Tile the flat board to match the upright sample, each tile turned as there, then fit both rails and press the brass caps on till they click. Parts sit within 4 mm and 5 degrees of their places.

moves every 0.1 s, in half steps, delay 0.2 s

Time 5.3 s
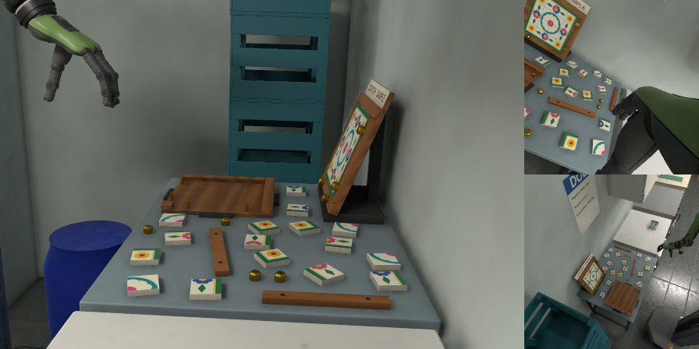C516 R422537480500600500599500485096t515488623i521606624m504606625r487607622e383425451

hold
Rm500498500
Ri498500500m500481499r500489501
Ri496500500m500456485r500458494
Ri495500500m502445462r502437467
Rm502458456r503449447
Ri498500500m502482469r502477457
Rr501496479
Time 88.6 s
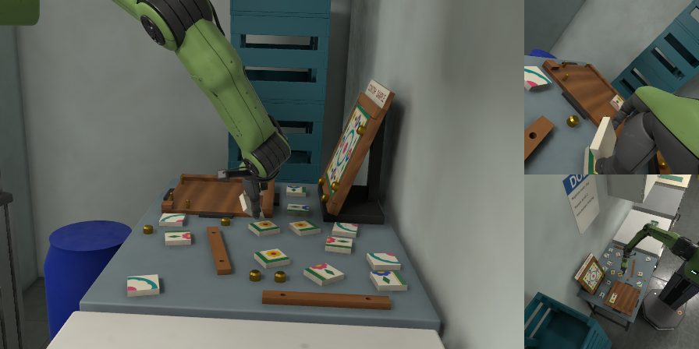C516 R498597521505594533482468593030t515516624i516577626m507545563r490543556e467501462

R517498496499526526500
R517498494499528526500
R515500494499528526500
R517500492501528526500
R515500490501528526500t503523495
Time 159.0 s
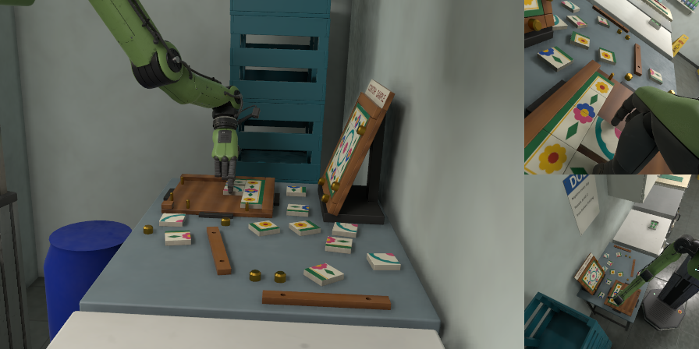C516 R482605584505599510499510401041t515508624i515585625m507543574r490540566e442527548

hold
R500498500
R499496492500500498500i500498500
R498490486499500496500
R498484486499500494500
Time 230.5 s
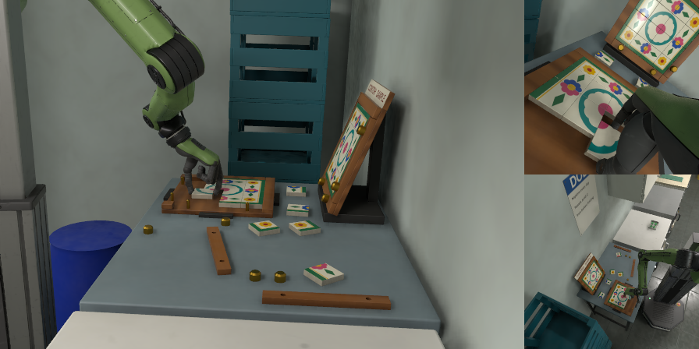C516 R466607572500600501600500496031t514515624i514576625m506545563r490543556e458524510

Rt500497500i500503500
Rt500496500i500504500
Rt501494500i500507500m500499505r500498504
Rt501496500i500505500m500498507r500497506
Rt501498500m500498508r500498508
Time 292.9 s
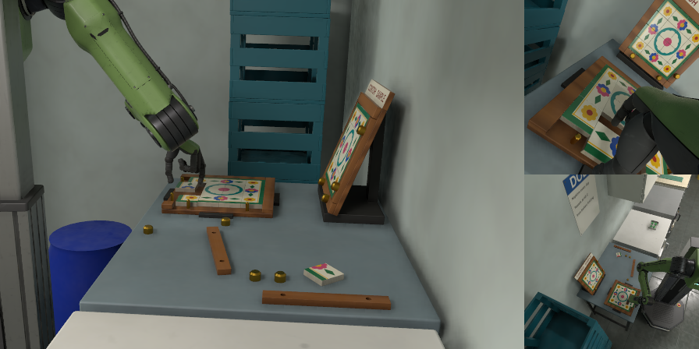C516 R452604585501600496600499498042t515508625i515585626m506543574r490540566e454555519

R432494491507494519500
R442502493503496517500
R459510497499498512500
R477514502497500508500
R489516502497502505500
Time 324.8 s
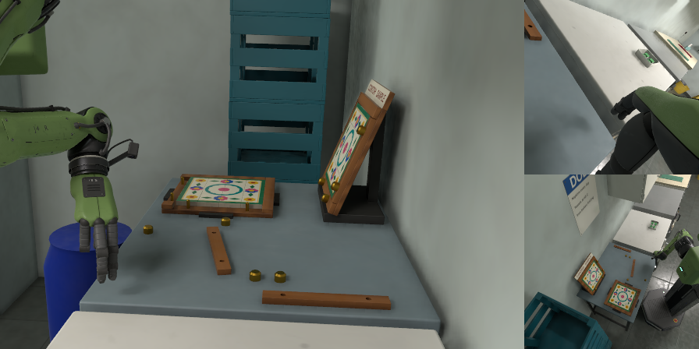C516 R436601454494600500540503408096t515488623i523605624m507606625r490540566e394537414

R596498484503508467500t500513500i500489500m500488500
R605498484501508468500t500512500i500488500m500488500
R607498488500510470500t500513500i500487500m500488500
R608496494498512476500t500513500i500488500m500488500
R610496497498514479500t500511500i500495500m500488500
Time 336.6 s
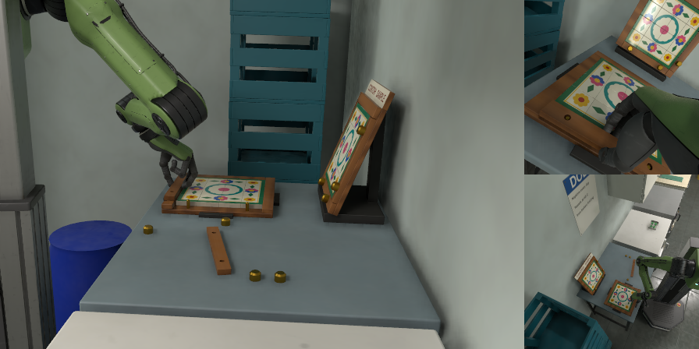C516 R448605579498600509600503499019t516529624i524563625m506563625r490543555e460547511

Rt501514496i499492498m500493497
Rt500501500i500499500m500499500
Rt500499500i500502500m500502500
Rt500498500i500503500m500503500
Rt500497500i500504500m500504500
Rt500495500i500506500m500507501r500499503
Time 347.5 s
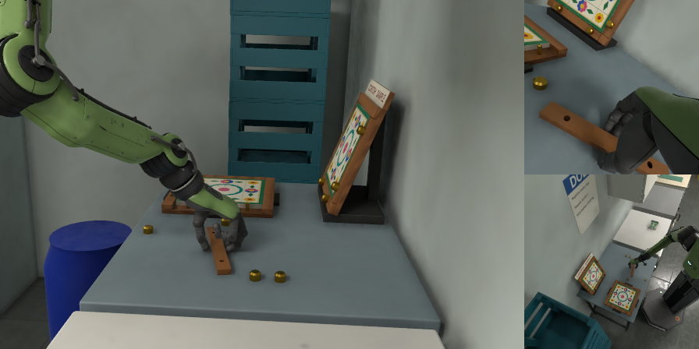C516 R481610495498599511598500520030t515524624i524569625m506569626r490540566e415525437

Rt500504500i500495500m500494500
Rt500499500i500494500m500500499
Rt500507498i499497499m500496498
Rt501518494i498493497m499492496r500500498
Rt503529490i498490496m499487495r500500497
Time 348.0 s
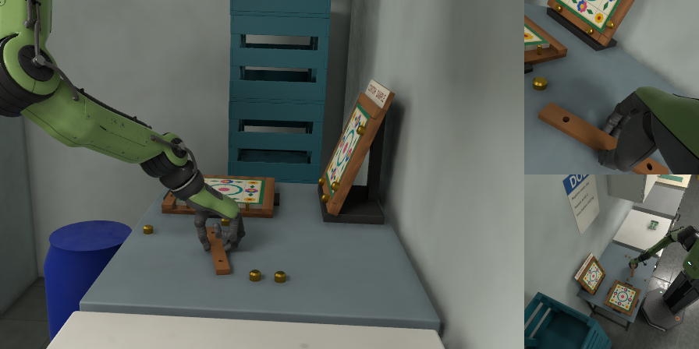C516 R481610495498599511598500520022t515526625i524563626m506563626r490540566e415525437

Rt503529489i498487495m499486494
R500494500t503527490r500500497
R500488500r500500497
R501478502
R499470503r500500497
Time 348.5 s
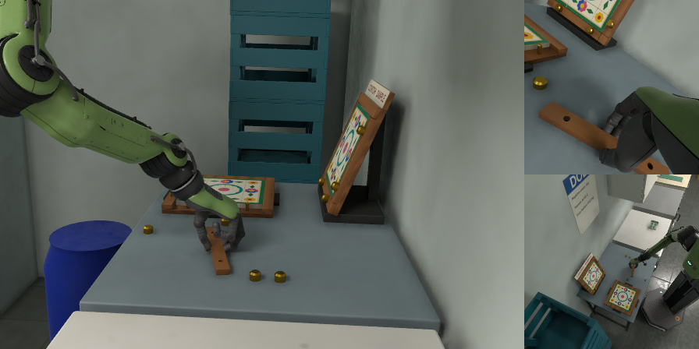C516 R481610495497599511598500520019t515529624i524563625m506563625r490540562e415525437

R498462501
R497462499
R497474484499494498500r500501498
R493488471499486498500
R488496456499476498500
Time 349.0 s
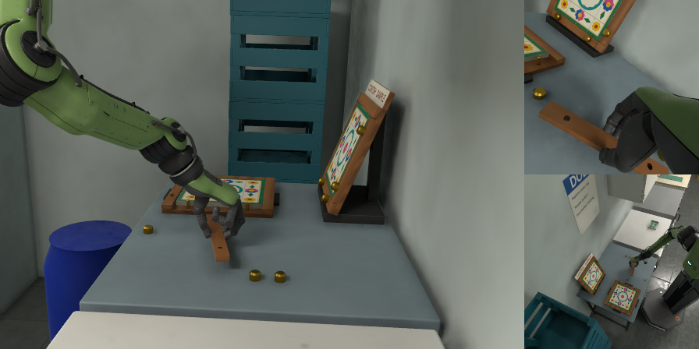C516 R481602495498599511598500520019t515529624i524563625m506563625r490540558e418519432

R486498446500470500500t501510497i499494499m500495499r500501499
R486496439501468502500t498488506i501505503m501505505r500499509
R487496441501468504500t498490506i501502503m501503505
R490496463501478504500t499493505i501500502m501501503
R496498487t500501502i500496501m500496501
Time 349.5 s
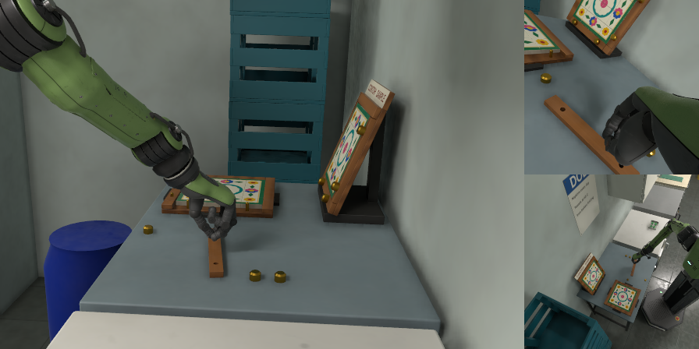C516 R478601483496599510592500540000t516545620i523555624m506552622r490541558e424505423

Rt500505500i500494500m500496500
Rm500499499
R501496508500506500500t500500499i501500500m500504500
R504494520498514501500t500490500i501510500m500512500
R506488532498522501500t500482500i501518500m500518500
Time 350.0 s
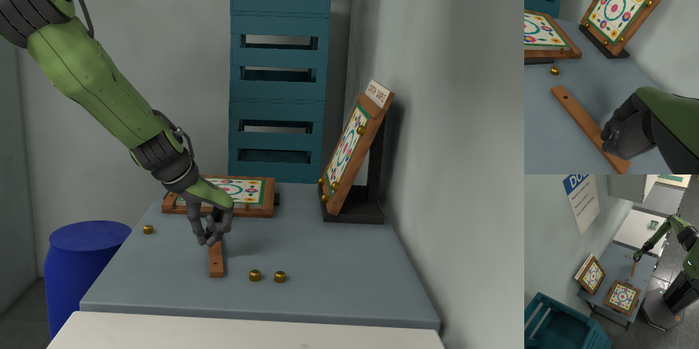C516 R477600479494599510588501548000t515541625i524552626m507551626r490540566e428500421

R507484540498528501500t500482500i500516500m500516500
R507480540498530501500i499511500m500510500
R507478540498532501500
R507480535498530501500
R506482530498526501500
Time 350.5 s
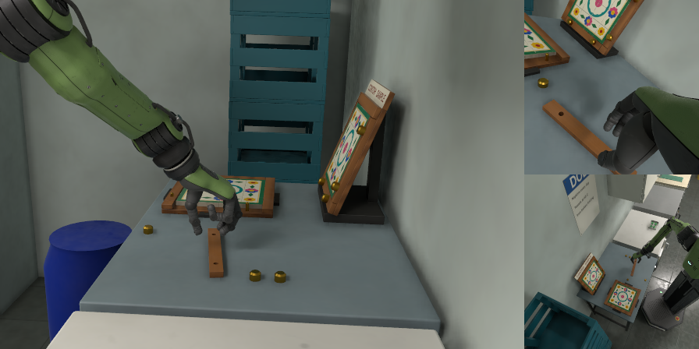C516 R478597486495599510595502530033t515523624i524570626m507571625r490540566e426505423

R502488520500516500500
R501494510
R501498502500502500500
hold
hold
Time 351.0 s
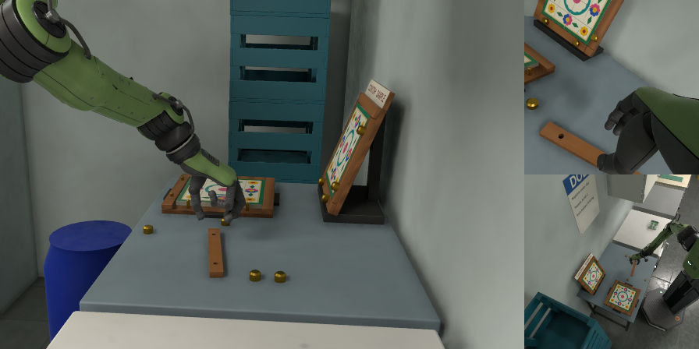C516 R479593492496599510599502512036t515521624i524572626m507572625r490540566e423511427

hold
hold
R500502500
R500514500e500512500
R500528500e500528500
R500534500e502534499
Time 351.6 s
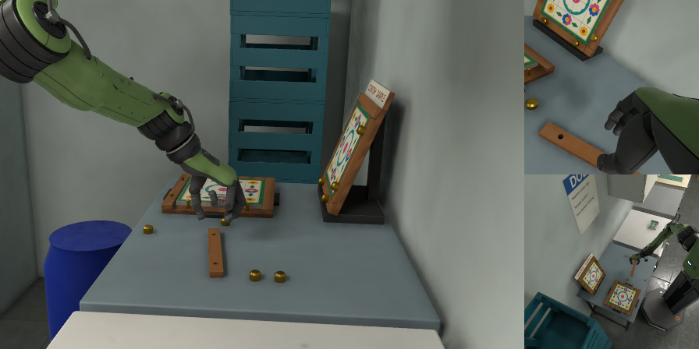C516 R480593492496599510599502512036t515521624i524572626m507572625r490540566e423511427

R500528500e502528499
Re502514499
hold
hold
hold
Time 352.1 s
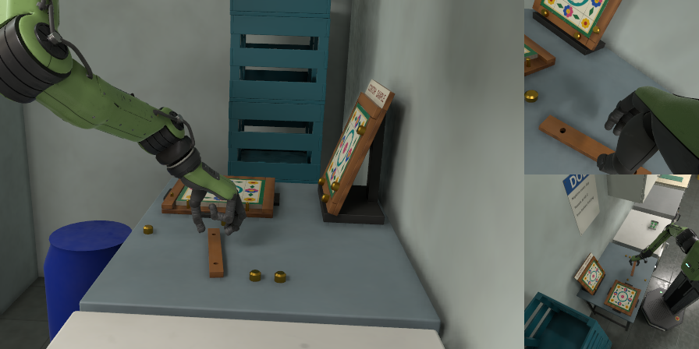C516 R480600492496599510599502512036t515521624i524572626m507572625r490540566e423518427

hold
R500520500502500499500
R500538500504498501500
R500546500
R500540500
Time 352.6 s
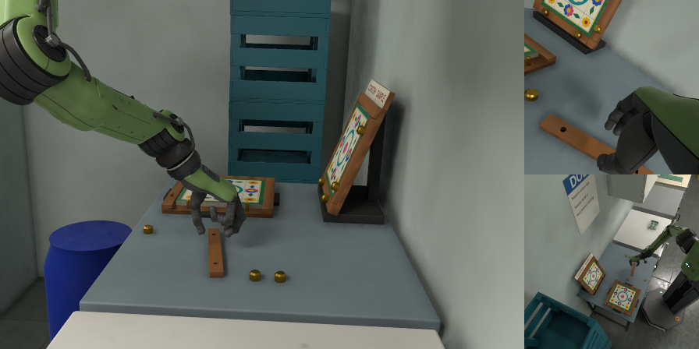C516 R480602492496599511599503512036t515521624i524572626m507572625r490540566e423518427

R501530502
R500520500
R500510500
R500504500
R500502500
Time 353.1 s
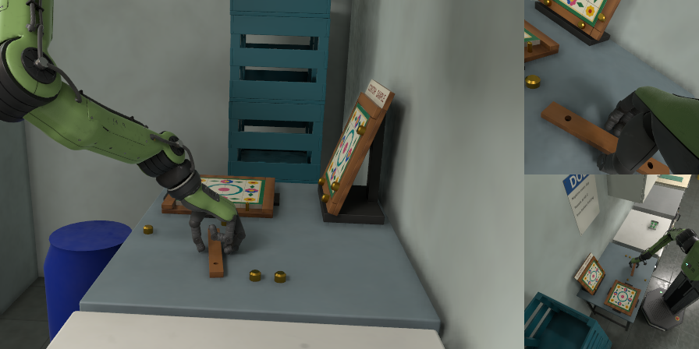C516 R480610492496599512599503513036t515521624i524572626m507572625r490540566e417525432

hold
Rt500504500i500494499m500497500
Rt500505500i500493499m500496500
hold
Rt500504500i500496500m500496500
Rt500503500i500496500m500496500
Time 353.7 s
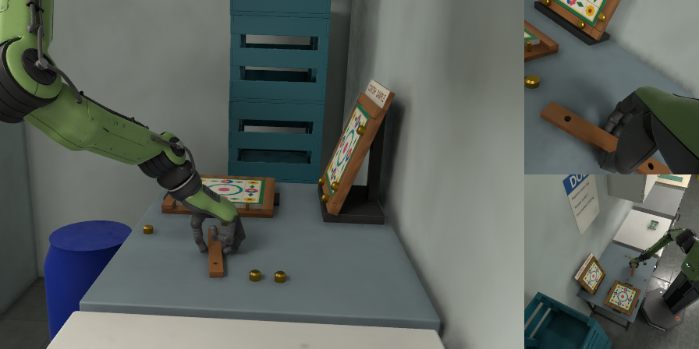C516 R480610492496599512599503513028t515525624i524566625m507569625r490540566e417526432

Rt500503500i500496500
Rt500499500i500501500m500496501
Rm500496501
Rt500501500i500499500m500501500
Rt501513497i499493498m500497498r500500499
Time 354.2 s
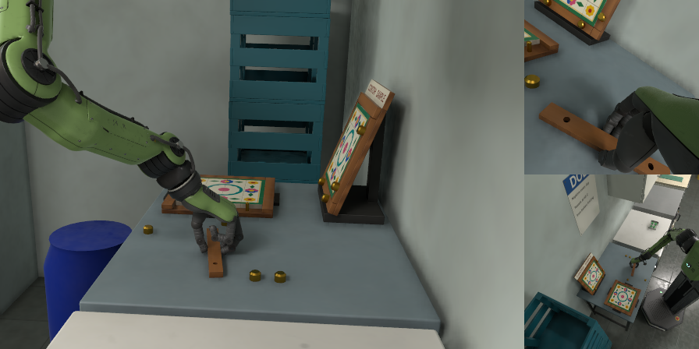C516 R480610492496599512599503513024t515526624i524564625m507564625r490540566e417526432

Rt502524493i498488497m499493496r500500497
Rt503529489i498486495m499488495
Rt503527490i498486495r500500497
R500496500i498485495m499488495r500500497
R500490500
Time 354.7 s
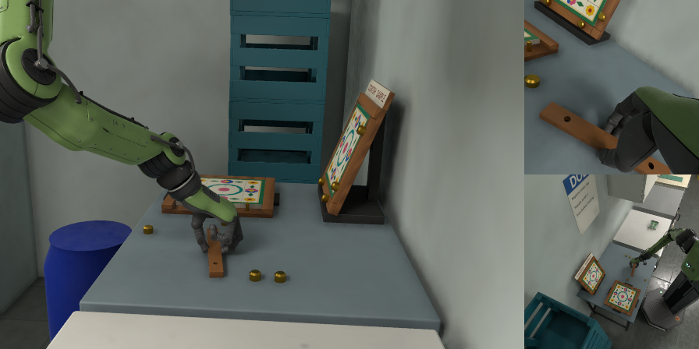C516 R480610492496599512599503513019t515529624i524563625m506563624r490540563e417526432

R500478500r500500497
R498470501
R498462501r500501497
R497462499
R499474490500494500500
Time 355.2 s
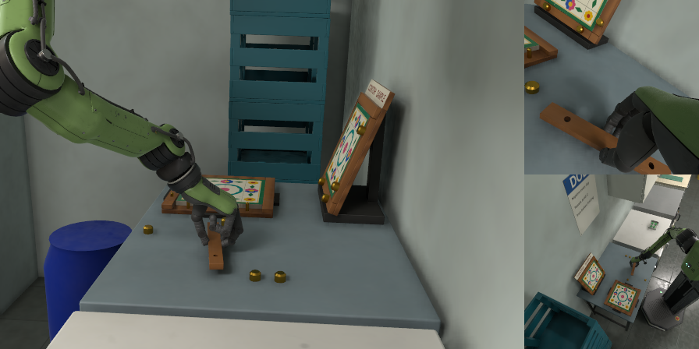C516 R480606492496599512599502513019t515529624i524563625m506563624r490540559e419523430

R496488482500484500500r500501498
R496496474500476500500
R494496470500470500500
R495496466501466502500
R497498465501464504500
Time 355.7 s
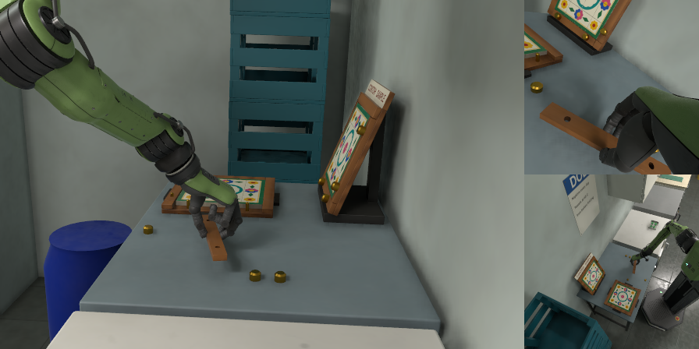C516 R479601488495599511597502525019t515529624i524563625m506563624r490542556e425513424

R498498467501464504500
R496496468502466506500
R495496466502466506500
R496496463502464506500
R495496460503464508500
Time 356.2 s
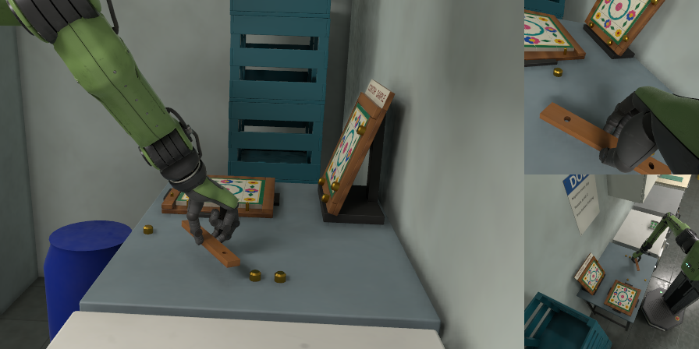C516 R478600480488599510584504553019t515529624i524563625m506563624r490542556e436498420

R490496457503466508500
R488498458503470508500
R487498462502476506500
R492496475501486504500
Rt502526491r500501500
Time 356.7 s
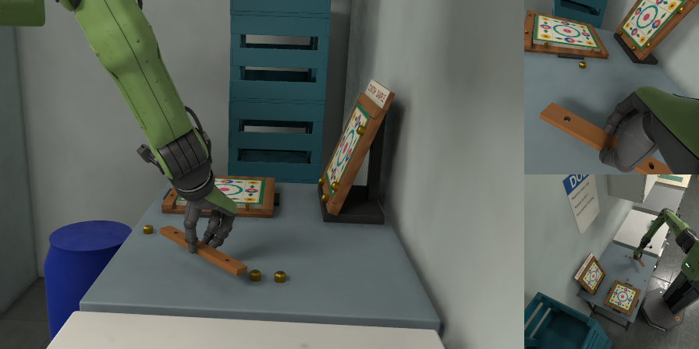C516 R475600469480598508565507576019t515529624i524563625m506563624r490542556e445489421

hold
R501500502500500500500
hold
B500500506
B500500518
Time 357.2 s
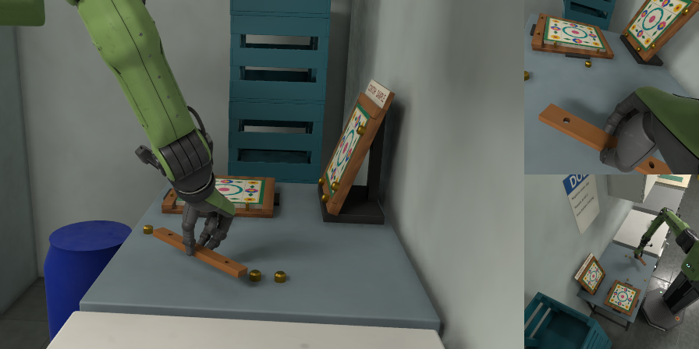C516 R475599467479597508562507578019t514529624i524563625m506563624r490543556e446487422

B500500532
R501500504 B500500545
B500500556
B500500566
R498500502 B500500573
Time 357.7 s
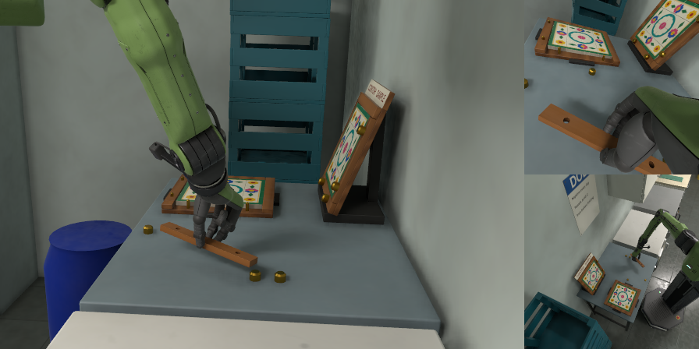C516 R478599478478597506554507584019t514529624i524563625m506563624r490543556e452487428

B500500578
B500500581
R500500502 B500500582
B500500580
B500500576
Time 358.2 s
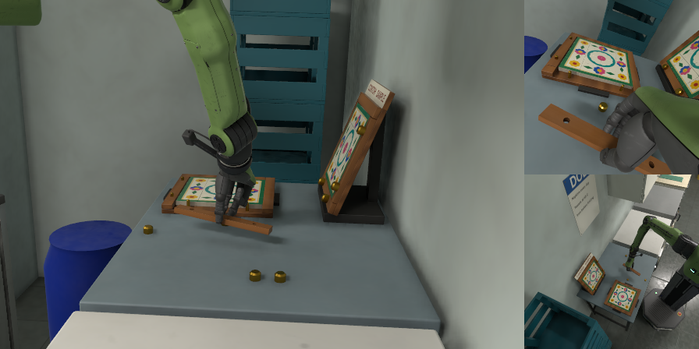C516 R482599511478597500530507595019t514529624i524563625m506563624r490543556e470487455

B500500570
B500500562
B500500552
B500500540
R501500498 B500500527
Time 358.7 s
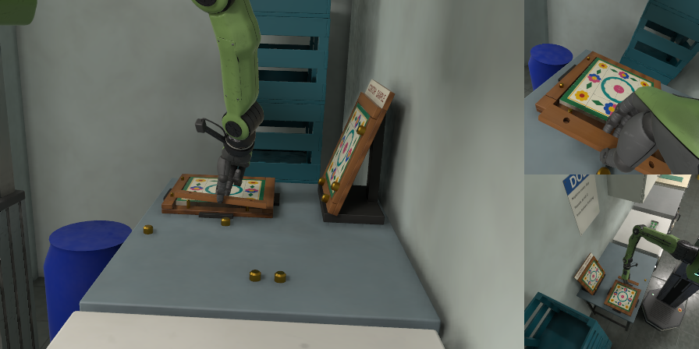C516 R478599541478597494505507600019t514529624i524563625m506563624r490543556e481487485

B500500514
R501502496
hold
hold
hold
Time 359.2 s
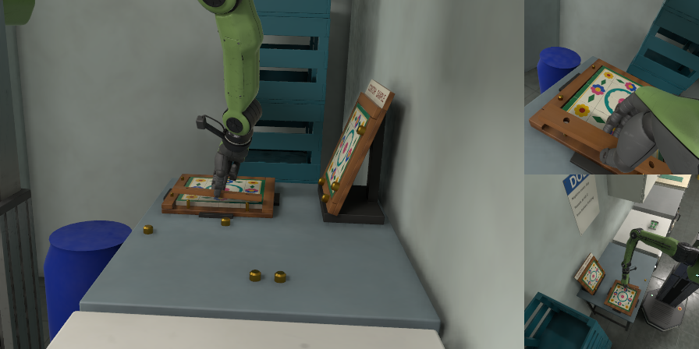C516 R476599549479597492498507600019t514529624i524563625m506563624r490543556e482487496

hold
R500504500496506494500
R498508499493512491500
R496510499495510492500
R499508497502504494500
R501508498506500496500
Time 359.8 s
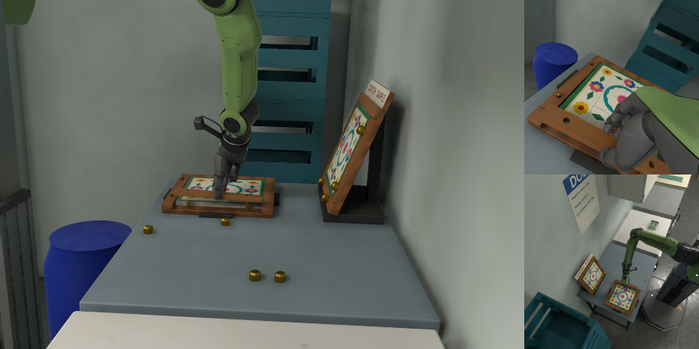C516 R476600549481598491502510599019t514529624i524563625m506563624r490543556e482487495

R501506498505500498500t504526491i497485495
R498508499505500498500
R498510499507500498500
R498512499509500499500
R499512497507500498500
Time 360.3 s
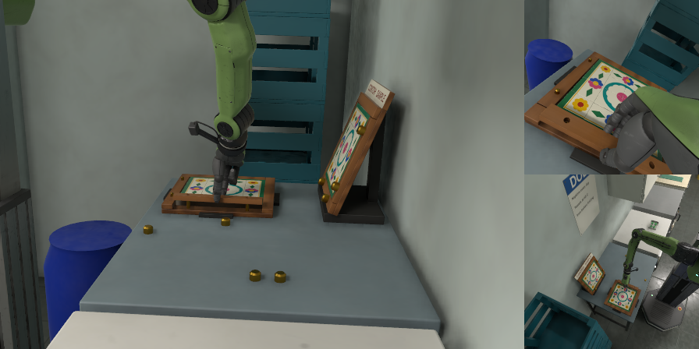C516 R476602548485599494505507600019t514529624i523563625m505563624r490543556e480491491

R501508498505500498500
hold
hold
hold
R500500500
